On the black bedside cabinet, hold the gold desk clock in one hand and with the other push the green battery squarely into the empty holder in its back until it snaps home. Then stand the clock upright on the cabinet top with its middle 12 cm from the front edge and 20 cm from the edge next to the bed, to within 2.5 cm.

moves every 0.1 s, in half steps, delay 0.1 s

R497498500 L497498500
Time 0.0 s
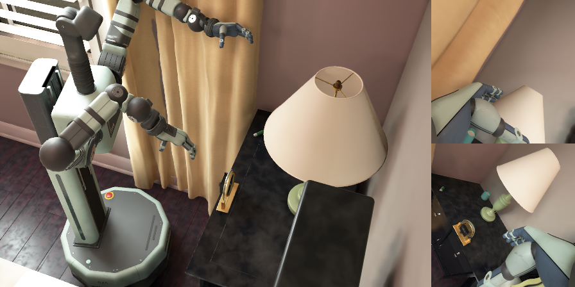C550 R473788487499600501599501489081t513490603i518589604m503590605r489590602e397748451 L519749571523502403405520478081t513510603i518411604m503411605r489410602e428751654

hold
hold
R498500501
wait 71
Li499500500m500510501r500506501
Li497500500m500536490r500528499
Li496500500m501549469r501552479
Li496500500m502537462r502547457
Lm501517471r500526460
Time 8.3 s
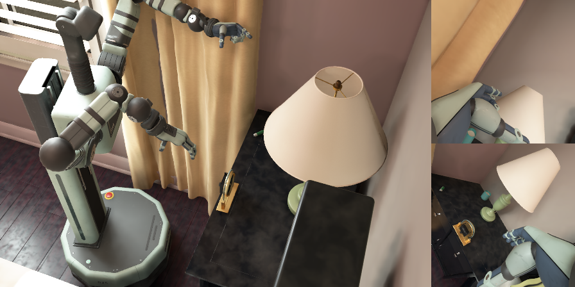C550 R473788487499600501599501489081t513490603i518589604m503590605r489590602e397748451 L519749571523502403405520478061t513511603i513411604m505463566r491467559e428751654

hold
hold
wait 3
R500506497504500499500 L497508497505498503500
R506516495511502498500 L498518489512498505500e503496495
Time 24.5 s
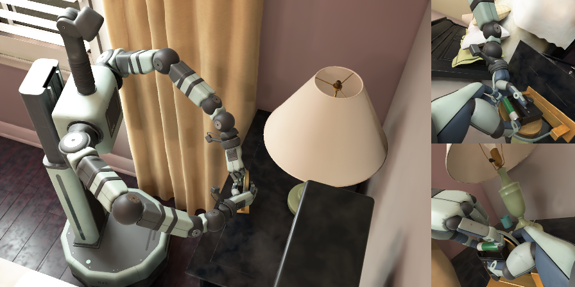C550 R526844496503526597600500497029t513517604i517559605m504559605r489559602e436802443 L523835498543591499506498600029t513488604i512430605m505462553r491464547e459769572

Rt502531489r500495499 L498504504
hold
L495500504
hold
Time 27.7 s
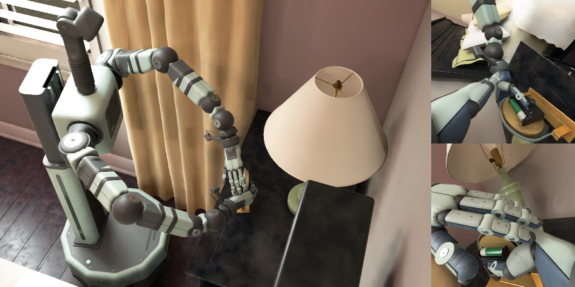C550 R526844496503526597600500497029t512518604i517559605m504559605r489559602e436802443 L523833498542591500506498600023t551415563i522382584m504376590r485384587e458768573

Lt490524512i492558523m500574499r503559510
Lt481534507i496565513m501573472r506580482
Lt473536497m502545460r505561460
Lt480526494m501515473r503525461
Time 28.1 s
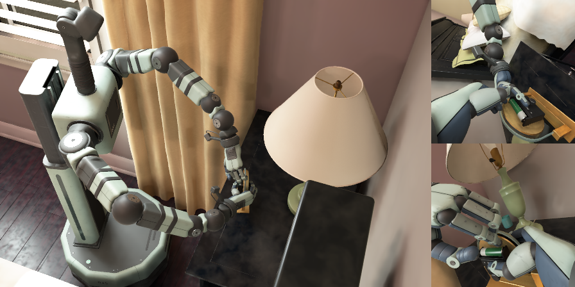C550 R526844496503526597600500497029t512518604i517559605m504559605r489559602e436802443 L523833498542591500506498600000t535442574i514443608m504456583r490456586e458768573

Lt489514496i500506499r501504481
Lt495506499i500503499m500501495r500500493
L497498503499500498500t497503498i500504499
L497502500499496496500i500504499
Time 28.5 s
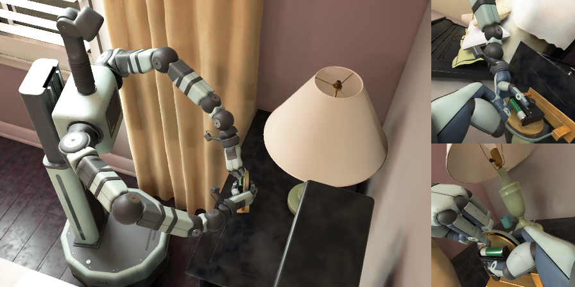C550 R526844496503526597600500497029t512518604i517559605m504559605r489559602e436802443 L523833498542591500506498600000t519462569i514456606m505463564r491466557e458768573

L497504497499494493500i500503499e502506496
L497506497
L498508501500498497500
L497508503
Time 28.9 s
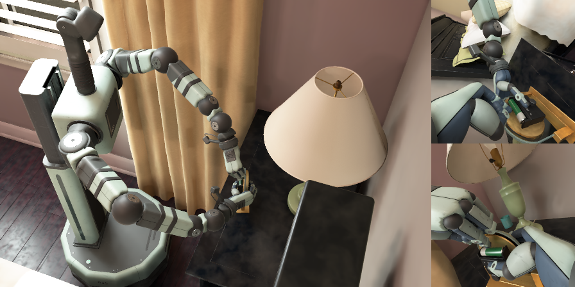C550 R525844496503526597600500497029t512518604i517559605m504559605r489559602e436802443 L523834497546589500503498600000t518463567i514460604m505463563r491466556e458768572

L495508504
L495508504
L495508504i500501500
hold
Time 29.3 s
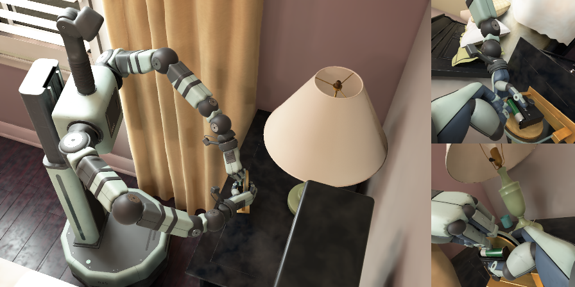C550 R525845496503526597600500497029t512518604i517559605m504559605r489559602e436802443 L523836497546589500503498600000t518463567i515460604m505463563r491466556e458768572

Li500501500
Li500499500
hold
Li500498501
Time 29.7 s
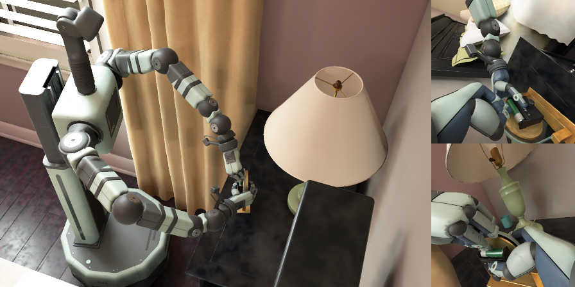C550 R526845496503526597600500497029t511518604i517559605m504559605r489560602e437802443 L523836497546589500503498600000t518463567i515462604m505463563r491466556e458768572

L497508503i500499500
L495514504i500498501
L495516504
Rt507530489m500491497r501493498 L497518505i499497501
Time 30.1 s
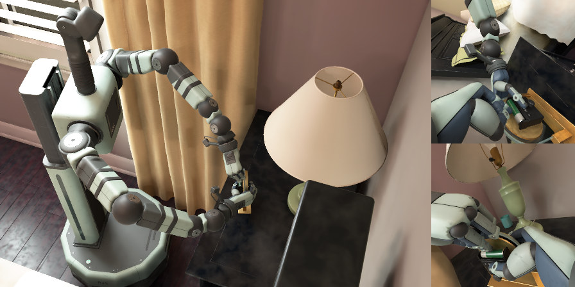C550 R526845496503526597600500497029t509518604i517559605m504560605r489560603e437802443 L523837497546589500503498600000t517463568i515462604m505463563r491466556e459769572

L497518505i499496501
L495520507
L495520507e512520505
Rt511530489i500483494 L497520508i499497501
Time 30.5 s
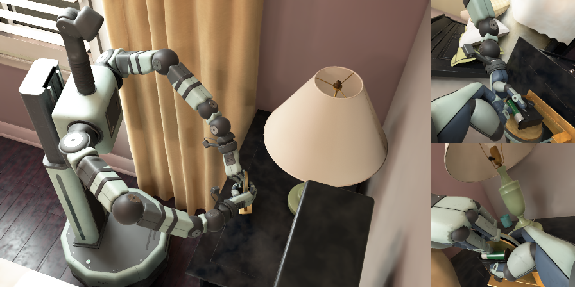C550 R525846496503526596600500497029t507518604i517559605m503560606r489561603e437802444 L522838496546589500503498600000t517463568i515462604m505463563r491466556e459769572

Rt508531489r501494498
L498514507i499496501
Li499495501
hold
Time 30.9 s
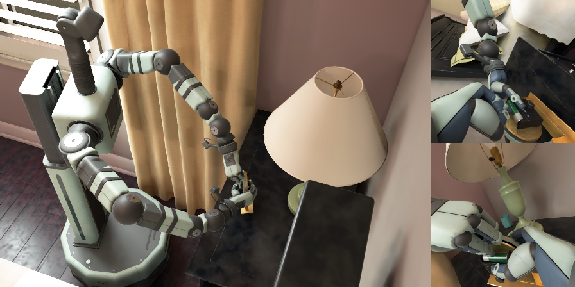C550 R526845496503526597600500497029t504518604i517558605m503560606r489562603e437802443 L522839496546589500503499600000t517463568i515461604m505463563r491466556e460770573

L498510507i499495502
Rt512530490i500484495r501494499 L498502507
L498492507
L500482506
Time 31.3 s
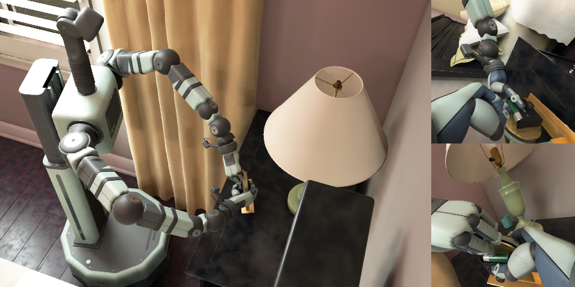C550 R526845496503526597600500497029t505518604i517558605m503560606r489562603e437802443 L522839497546589500503498600000t518463568i514459605m505463563r491466556e460770573

L500474506
L494470511i499497501
L485468519i500502500
L480472528i501504499
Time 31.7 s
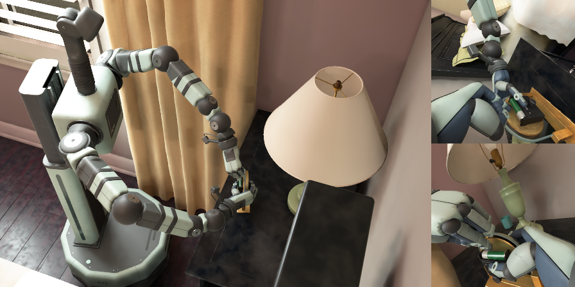C550 R526844496503526597600499497029t510517604i517559605m503559605r490560602e436802443 L522834498546589501503498600000t518463567i514455606m505463563r491466556e459767574

L481478533
L486488523
Rt505531489i500483495r500496499
hold
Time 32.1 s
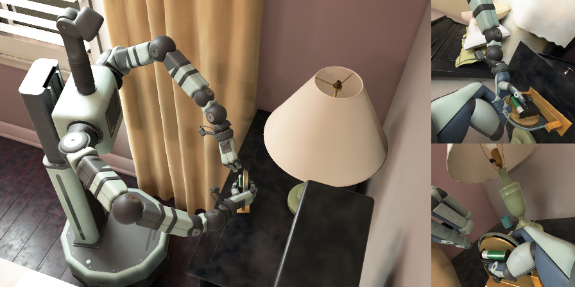C550 R525844496503526597600500497029t510517604i517559605m503559605r490560602e436802443 L519830503546589501503498600000t518463567i515459605m505463563r491466556e457761578

hold
R495498488500504500500 L492490515
R493500471497508500500t504531489 L483478529
R490502450494514500500 L472462546497500500500
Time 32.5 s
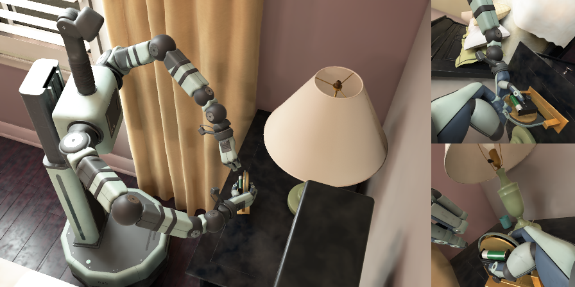C550 R525845494505526596600500495029t510517604i517559605m503559605r489559602e436802443 L519829505546589501503498600000t518463567i515460605m505463563r491466556e456760579

R489502433494520500500 L464452559
R487504418494524500500 L462448563
R486508411493524498500 L464452559
R487510413493524498500 L473462548e480472541
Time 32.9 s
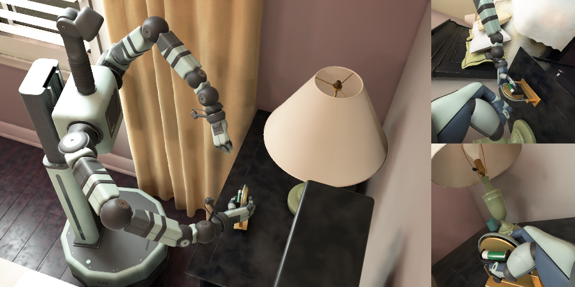C550 R524846479519530593598499480029t509517604i517559605m503559605r489560602e429800438 L512820516546589500503499600000t518463567i515460605m505463563r491466556e451749590

R489510427494522500500t503531489 L482474531e488484529
R494516454496514498500 L490488516e498494513
R497522479497506500500 L495496507
R498522494
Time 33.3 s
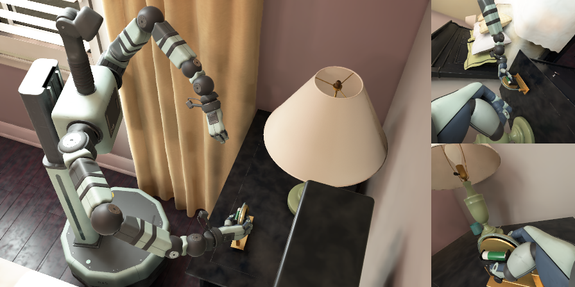C550 R522851465531533589595498468029t507518604i517559605m503560605r489560602e423801435 L509815522546589500503499600000t518463567i515460605m505463563r491466556e447744597

R496514501
R495506504
hold
hold
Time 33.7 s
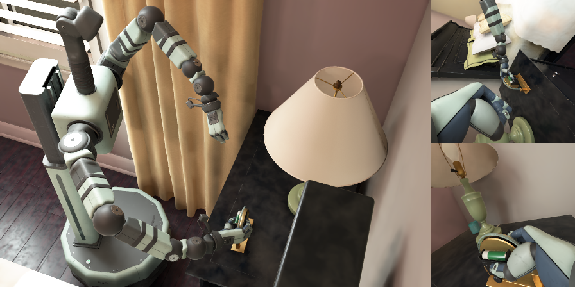C550 R522853464531533589595498468029t508518604i517559605m503560605r489560602e424803435 L509815522546589500503499600000t518463567i515460605m505463563r491466556e447744597

hold
hold
hold
R501502502t501516496i500491498m500495499r500498500
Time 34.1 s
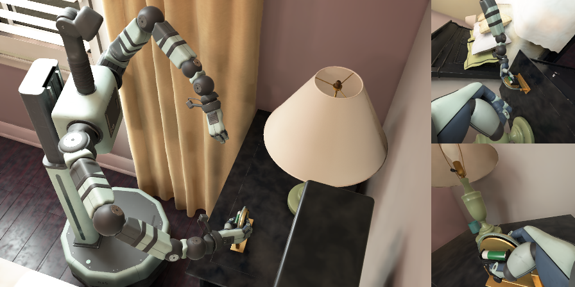C550 R522853464531534589595498468029t508518604i518559605m503560605r489560602e424803435 L509815522546589500503499600000t518463567i515460605m505463563r491466556e447744597

R504500499t499500500i500499500m500499500r500501500
R503500500t499500500i500501500m500501500
Rt499500500r500501500
R497496503t499500500i500501500m500501500r500501500
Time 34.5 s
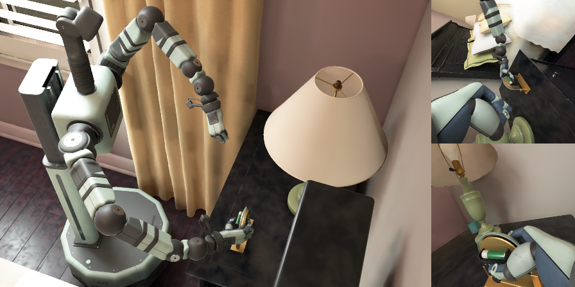C550 R523854464531534589595498468033t509515604i518561606m503561606r489561602e425804436 L509815522546589500503499600000t518463567i515460605m505463563r491466556e447744597

R497492500m500501500r500502500
R494488490t500496500i500504500m500505500r500505500
R489484472t502493500i500509500m500508500r500508500
R482478452t504492500i500510500m500510500r500510500
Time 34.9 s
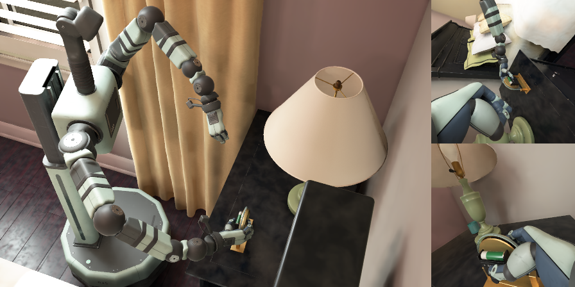C550 R522853462531534589595498468038t508513604i518564606m503564606r489565602e424803435 L509815522546589500503499600000t518463567i515460605m505463563r491466556e447744597

R476468436t504491500i500511500m500510500r500511500
R471458424t502491500i500510500m500511500r500511500
R469450423t501490500i500510500m500511500r500511500
R473446430t501489500i500509500m500511500r500509500 L498498504
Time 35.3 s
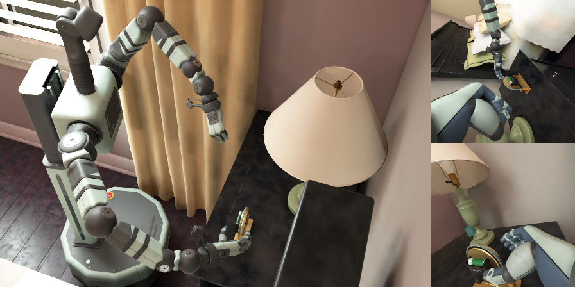C550 R517846448531534589595498468062t512503605i518577606m503577606r489578603e419802433 L509815522546589500503499600000t518463567i515460605m505463563r491466556e447744597

R477446443t501489499i500510498m500510499r500508500
R483456459r500507499
R489470475t500496499
R494484490
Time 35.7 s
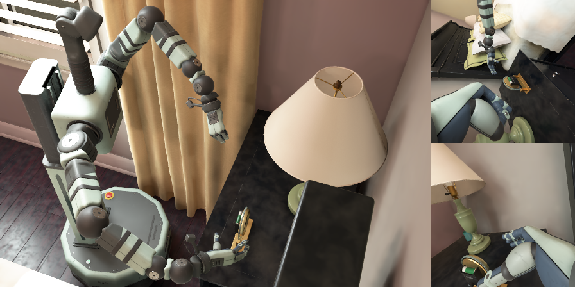C550 R513836436531534589595498468081t513491604i518586605m503589605r489589602e414799431 L509815522546589500503499600000t518463567i515460605m505463563r491466556e447744597

hold
hold
hold
Lt500499502i499498501
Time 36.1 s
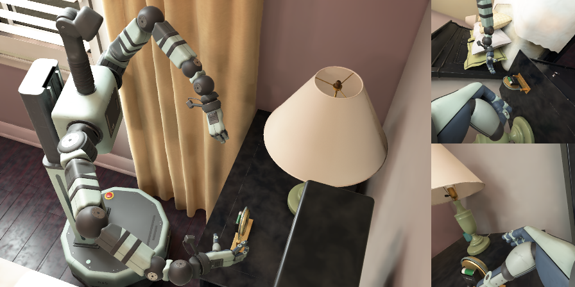C550 R513835435531534589595498468081t513490603i518586605m503589605r489590602e413799431 L509815522546589500503499600000t518463567i515460605m505463563r491466556e447744597

Lt499501515i499486503m500499509r500501504
R497498503 Lt497516532i500470503m499492526r500499520
Lt496536534i503458500m499468539r498477542
Lt496544520i503468498m499450531r498454541
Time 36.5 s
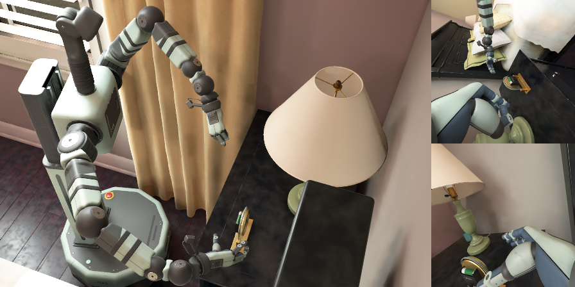C550 R513836435531534589595498468081t513490603i518586605m503589605r489590602e413799431 L509815522546589500503499600006t516470591i514442608m504460582r492468570e447744597

Lt498532505i503479496m500456515r498446523
Lt499517498i502489497m500479502
Lm500491499r500486498
Lt500503499r500495499
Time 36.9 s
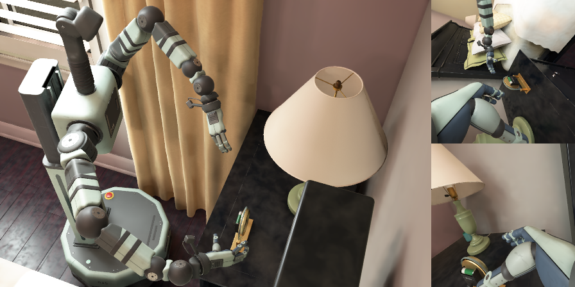C550 R513836435531534589595498468081t513490603i518586605m503589605r489590602e413799431 L509815522546589500503499600081t512508604i517415606m504414605r489413603e447744597

hold
hold
hold
hold
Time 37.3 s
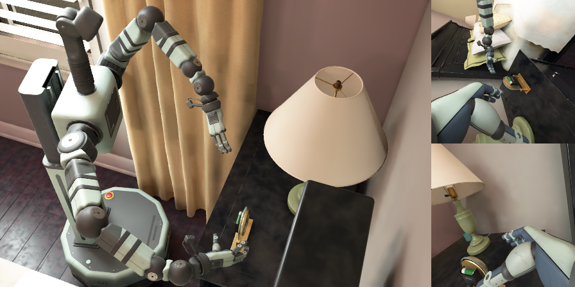C550 R513836435531534589595498468081t513490603i518586605m503589605r489590602e413799431 L509815522546589500503499600081t512510603i518413605m503410605r489410602e447744597

hold
hold
hold
hold
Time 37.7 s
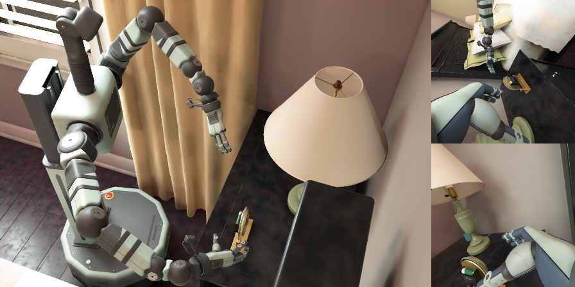C550 R513836435531534589595498468081t513490603i518586605m503589605r489590602e413799431 L509815522546589500503499600081t513510603i518413605m503410605r489410602e447744597

hold
hold
hold
hold
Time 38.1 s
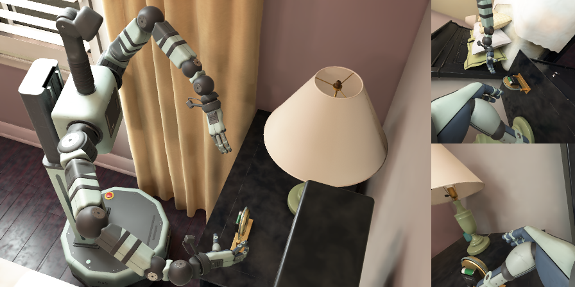C550 R513836435531534589595498468081t513490603i518586605m503589605r489590602e413799431 L509815522546589500503499600081t513510603i518413605m503410605r489410602e447744597

hold
hold
hold
hold
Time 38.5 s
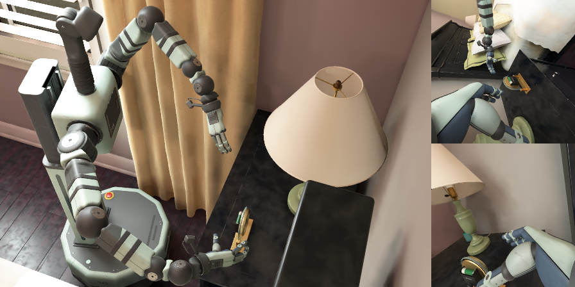C550 R513836435531534589595498468081t513490603i518586605m503589605r489590602e413799431 L509815522546589500503499600081t513510603i518413605m503410605r489410602e447744597

hold
hold
hold
hold
